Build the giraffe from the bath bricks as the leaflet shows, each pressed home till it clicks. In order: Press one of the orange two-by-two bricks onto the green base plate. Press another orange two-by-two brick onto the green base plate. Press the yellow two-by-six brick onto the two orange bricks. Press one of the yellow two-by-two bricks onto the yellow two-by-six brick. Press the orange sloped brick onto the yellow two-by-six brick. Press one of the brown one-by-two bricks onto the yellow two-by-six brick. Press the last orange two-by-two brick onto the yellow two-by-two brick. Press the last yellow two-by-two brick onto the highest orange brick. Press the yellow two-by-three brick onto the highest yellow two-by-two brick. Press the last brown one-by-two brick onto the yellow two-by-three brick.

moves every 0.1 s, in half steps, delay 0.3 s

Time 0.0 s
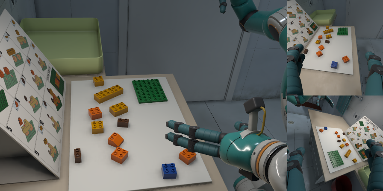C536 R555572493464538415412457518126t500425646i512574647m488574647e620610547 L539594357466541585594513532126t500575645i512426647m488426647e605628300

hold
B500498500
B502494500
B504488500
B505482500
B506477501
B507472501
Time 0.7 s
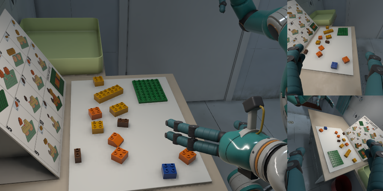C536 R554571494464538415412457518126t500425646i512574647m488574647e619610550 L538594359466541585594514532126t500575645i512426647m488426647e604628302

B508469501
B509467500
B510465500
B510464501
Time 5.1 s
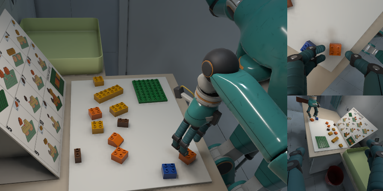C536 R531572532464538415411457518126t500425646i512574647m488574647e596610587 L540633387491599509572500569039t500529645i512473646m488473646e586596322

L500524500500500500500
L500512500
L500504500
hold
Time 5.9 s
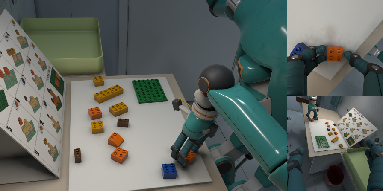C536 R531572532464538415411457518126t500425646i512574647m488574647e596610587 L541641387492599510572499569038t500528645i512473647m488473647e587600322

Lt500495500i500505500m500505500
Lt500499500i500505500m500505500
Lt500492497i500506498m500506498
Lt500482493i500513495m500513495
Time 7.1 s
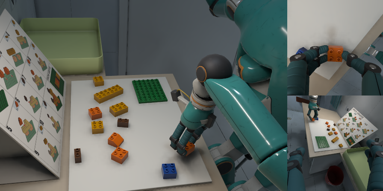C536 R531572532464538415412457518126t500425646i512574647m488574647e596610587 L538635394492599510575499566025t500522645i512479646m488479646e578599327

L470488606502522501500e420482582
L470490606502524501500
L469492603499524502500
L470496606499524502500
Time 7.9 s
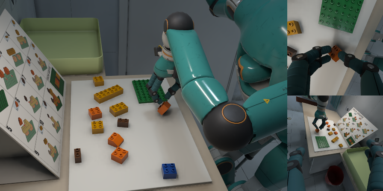C536 R531572532464538415411457518126t500425646i512574647m488574647e596610587 L524631440495599511592501538000t500503637i512492642m488492642e546592364

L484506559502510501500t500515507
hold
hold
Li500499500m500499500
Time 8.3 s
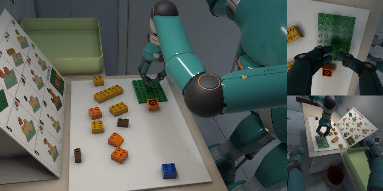C536 R531572532464538415411457518126t500425646i512574647m488574647e596610587 L518632459496599512597501526014t500516644i512485646m488485646e541590382

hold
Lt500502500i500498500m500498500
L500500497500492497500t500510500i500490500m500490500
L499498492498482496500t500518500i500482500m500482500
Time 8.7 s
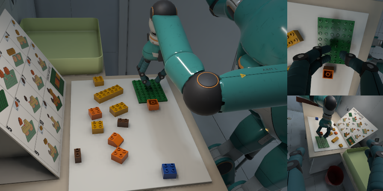C536 R531572532464538415411457518126t500425646i512574647m488574647e596610587 L518632458495599512597501526017t500518645i512483647m488483647e541590382

L500496487499468494500t500521500i500478500m500478500
L500494484499454492500m500484500
L498494483502446488500
L498494483502440488500
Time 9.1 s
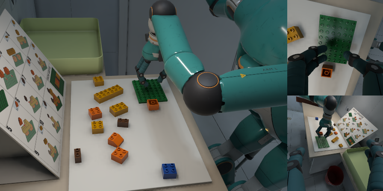C536 R531572532464538415411457518126t500425646i512574647m488574647e596610587 L518631457496599511592499539048t500533646i512468647m488468647e541590381

L499494482503436487500
L499494482504436488500t500501500e503492477
L499496482506436489500e505486468
L500494484507436491500
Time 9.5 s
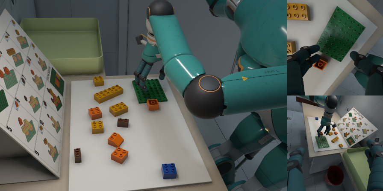C536 R531572532464538415411457518126t500425646i512574647m488574647e596610587 L518630453500599512567491574064t500541645i512459647m488460647e542591378

L501494483509436489500
L499496482510436490500
L499496482511442493500
L499496482509450495500
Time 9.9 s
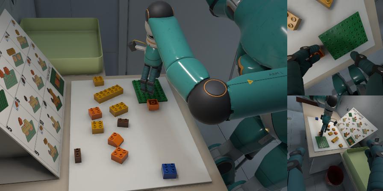C536 R531572532464538415411457518126t500425646i512574647m488574647e596610587 L518629450501598518523482596065t500542645i512459647m488460647e543590372

L501500483507462498500
L501504486504476498500
L500506490501488498500
hold
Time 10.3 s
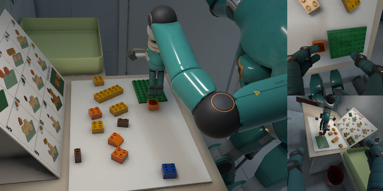C536 R531572532464538415411457518126t500425646i512574647m488574647e596610587 L518628446496597524486475596065t500542645i512459647m488460647e546593365

L500500500500498500500
hold
hold
L498516499502502501500
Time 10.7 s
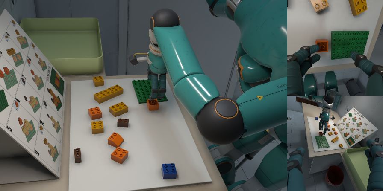C536 R531572532464538415411457518126t500425646i512574647m488574647e596610587 L518629445496597525480475595065t500542645i512459647m488460647e546593364

L497528498
L497528498
L498520499
L501512496
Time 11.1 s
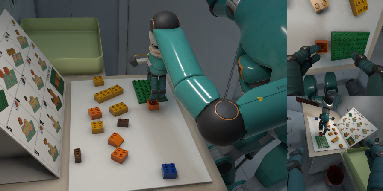C536 R531572532464538415411457518126t500425646i512574647m488574647e596610587 L518632444495597526481474595065t500542645i512459647m488460647e547595363

L502508491
L503510487
L503512487
L503512490m500499500
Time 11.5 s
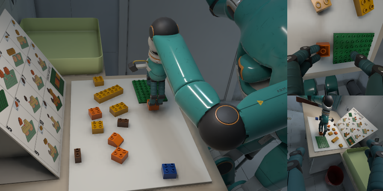C536 R531572532464538415412457518126t500425646i512574647m488574647e596610587 L518634443495597525481474595064t500542645i512460646m488460646e548596362

L501512493
L502512494m500501500
L502512494i500502500
L502512494m500502500
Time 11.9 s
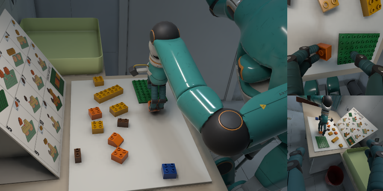C536 R531572532464538415411457518126t500425646i512574647m488574647e596610587 L518636440495597525481475595067t500542645i512457647m488458647e549598359

L501510496i500503500
L501510496
L502510497
L503506492m500502500
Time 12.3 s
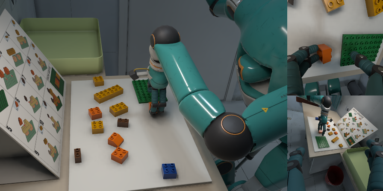C536 R531572532464538415412457518126t500425646i512574647m488574647e596610587 L519638439495597525481475595067t500542645i512457646m488458646e550599358

L501498486i500501500
L502490484i500499500
L503482487i500499500m500499500
L501464493
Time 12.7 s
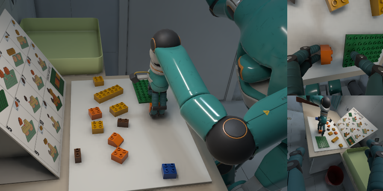C536 R531572532464538415411457518126t500425646i512574647m488574647e596610587 L519639437495597525481474595065t500542645i512460646m488460646e551599356

L500452497
L500466500
hold
hold
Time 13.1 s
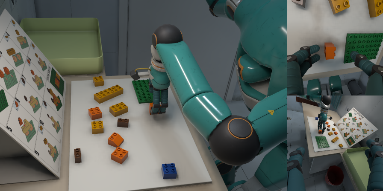C536 R531572532464538415411457518126t500425646i512574647m488574647e596610587 L519632435495597526481474595065t500542645i512459646m488459646e551595355

L499496507491502498500t500496500i500504500m500504500
L499492517482502496500t500495500
L498490522474502495500t500497500i500503500m500503500
L498492522469504494500t500494500i500505500m500505500e468456566
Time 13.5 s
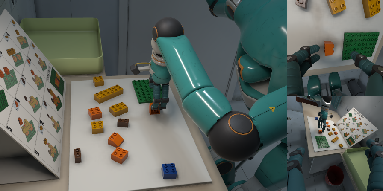C536 R531572532464538415411457518126t500425646i512574647m488574647e596610587 L519630435496597523481476595064t500541645i512460646m488459646e550594356

L498498519475504496500t500499500i500501500m500501500e476454553
L499504514484502498500t500501500e487466533
L499504507493500499500t500502500
hold
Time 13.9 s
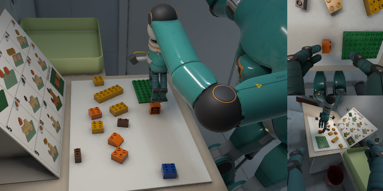C536 R531572532464538415411457518126t500425646i512574647m488574647e596610587 L519629440500600504483496598054t500536645i512464647m488464647e544585369

hold
L500514500
L500528500
L500528500
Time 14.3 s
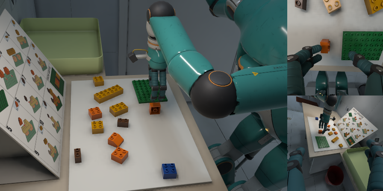C536 R531572532464538415411457518126t500425646i512574647m488574647e596610587 L519630440501600501483499599057t500537645i512464646m488463646e543583371

L498520499
L501510496
L502506491
L503508487
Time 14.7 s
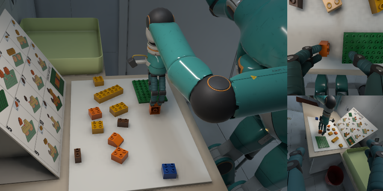C536 R531572532464538415411457518126t500425646i512574647m488574647e596610587 L519634440501600501483499599057t500537645i512464646m488463646e543586370

L503508487
L503510487
L502510488i500500501
L502510488m500502500
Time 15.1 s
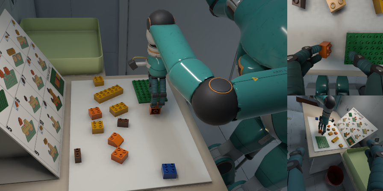C536 R531572532464538415411457518126t500425646i512574647m488574647e596610587 L519635438501600500483500599057t500537645i512463646m488462646e544586368

L502510491i500502501
L502510491
L501510493i500503500
L501510493i500504500m500503500
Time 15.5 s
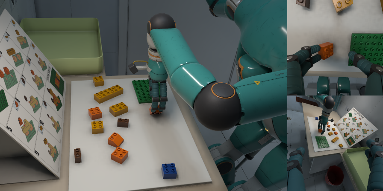C536 R531572532464538415412457518126t500425646i512574647m488574647e596610587 L520637435501600500483500599059t500537645i512461647m488462646e545587366

L501510493
L502508488i500505500
L501500486
L501490486i500502499
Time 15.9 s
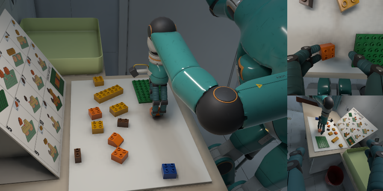C536 R531572532464538415412457518126t500425646i512574647m488574647e596610587 L520638433501600500483500599058t500537645i512461647m488462647e546588364

L501480486i500499499m500499500
L501464493i500498500
L500454497
L500466500
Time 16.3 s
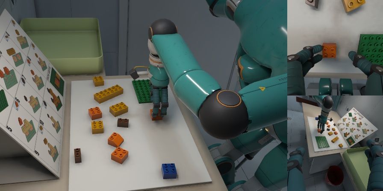C536 R531572532464538415411457518126t500425646i512574647m488574647e596610587 L521636430501600501483499599055t500537645i512465646m488464647e547587361

hold
hold
hold
L502506494498498512500t500495500i500505500m500505500
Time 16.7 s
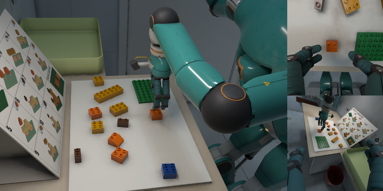C536 R531572532464538415411457518126t500425646i512574647m488574647e596610587 L521630430501600501483499599057t500537645i512463647m488464646e546584361

L506512489497496520500
L506516489496496518500t500495500i500505500m500505500
L502516494497498513500t500499500i500501500m500501500
L500512497498498509500t500494499i500505499m500504499
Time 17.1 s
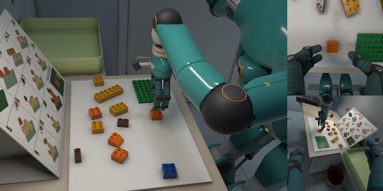C536 R531572532464538415411457518126t500425646i512574647m488574647e596610587 L521631429493600500482499598051t500534646i512466647m488466647e547584359

Lt500498500i500503500m500503500
Lt500495499i500504499m500504499
Lt500501500i500501500m500501500
hold
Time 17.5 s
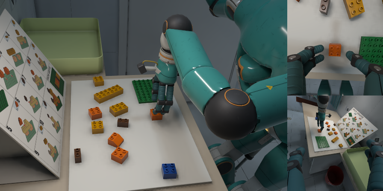C536 R531572532464538415411457518126t500425646i512574647m488574647e596610587 L521633428487599498480499598042t500530645i512470646m488470646e548585358

Lm500499501
hold
hold
L502516501500502500500t500499500i500501500m500501500
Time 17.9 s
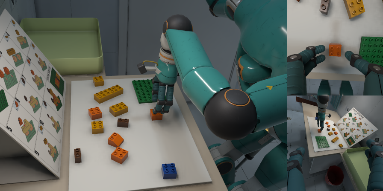C536 R531572532464538415411457518126t500425646i512574647m488574647e596610587 L521633428487599498480499598042t500530645i512471646m488471646e548585358

L502532501t500495499i500504499m500505499
L502536501t500499500i500501500m500502500
L500530500t500494499i500505499m500505499
L500516500t500500501i500500501m500501500
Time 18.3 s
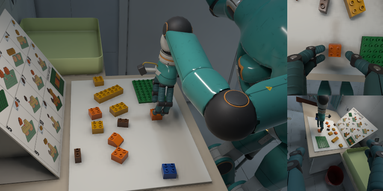C536 R531572532464538415411457518126t500425646i512574647m488574647e596610587 L521637428487599498481499598040t500529645i512472646m488471647e548587358

Lt500501501m500499500
Li500498501
hold
Lt500496500i500504500m500504500
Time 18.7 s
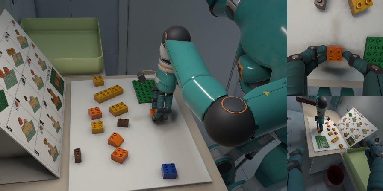C536 R531572532464538415411457518126t500425646i512574647m488574647e596610587 L521641428487599498481499598036t500527645i512474646m488474646e548589358

Lt500495500i500505500m500510500
Lt500495500i500505500
Lt500495500i500505500m500504500
Lt500499500i500505500m500499500
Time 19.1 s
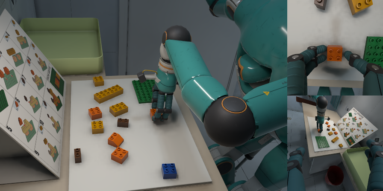C536 R531572532464538415411457518126t500425646i512574647m488574647e596610587 L521641428487599498481499598032t500525645i512476647m488476646e548589358

Lt500494498i500504499m500504499
Lt500485494i500510496m500512496
Lt500477491i500516494m500519494
L500498500t500478491i500517494m500518493
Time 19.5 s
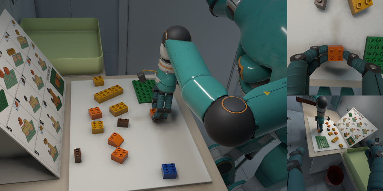C536 R531572532464538415411457518126t500425646i512574647m488574647e596610587 L521641428487599498481499598029t500524646i512478647m488478647e548589358

L501486506t500478491i500517494m500519493
L498474516
L496472540
L495476565498498499500
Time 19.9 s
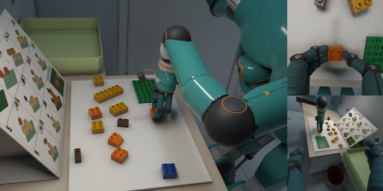C536 R531572532464538415411457518126t500425646i512574647m488574647e596610587 L521639429487599498481499598026t500522645i512479646m488480646e548588358

L491484585
L491490595
L491496598499500502500
L490500597497498500500
